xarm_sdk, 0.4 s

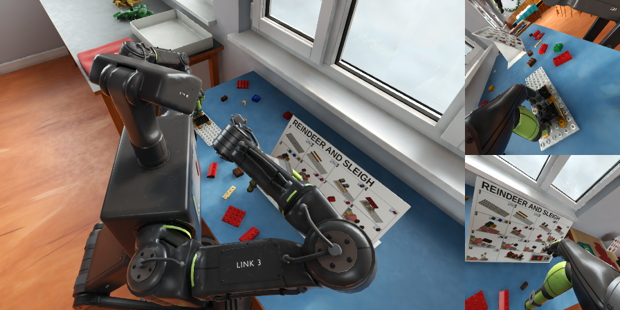R 294 12 258, 0 0 -100, 100 0 0, 96, tips 15 -12 123, 21 106 124, 4 106 125, -13 107 122, -28 104 102. L 47 617 40, -1 -2 -100, -49 87 -1, 26, tips 15 -26 124, 23 -67 125, 6 -67 125, -10 -42 56, -22 -42 51. Base. Camera 169 -403 875, 3 66 -75, 100 -8 -2
right.set_servo_cartesian([293.6, 12.1, 258.1, 180.0, 0.1, 90.0])
right.set_gripper_position(850)
right.move_thumb(14.9, -12.0, 123.1)
right.move_index(21.1, 105.6, 124.2)
right.move_middle(3.9, 106.3, 125.3)
right.move_ring(-12.5, 106.7, 121.6)
right.move_little(-28.2, 104.3, 102.2)
left.set_servo_cartesian([47.3, 616.6, 39.8, -179.3, -1.1, -150.4])
left.set_gripper_position(229)
left.move_thumb(15.3, -25.8, 124.1)
left.move_index(23.0, -66.8, 125.4)
left.move_middle(6.3, -66.7, 125.2)
left.move_ring(-10.1, -42.1, 56.1)
left.move_little(-21.8, -41.7, 50.9)
base.move(0.0, 0.0, 0.0)

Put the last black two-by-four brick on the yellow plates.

right.set_servo_cartesian([293.4, 11.6, 258.2, 180.1, 0.1, 90.0])
left.set_servo_cartesian([47.6, 615.6, 31.4, -179.3, -1.1, -150.5])
left.set_gripper_position(97)
left.move_thumb(17.4, -50.1, 116.0)
left.move_index(21.7, -54.3, 121.9)
left.move_middle(5.4, -54.4, 120.9)
left.move_ring(-10.2, -42.3, 56.0)
left.move_little(-21.3, -41.3, 51.2)
base.move(0.0, -0.2, 0.0)
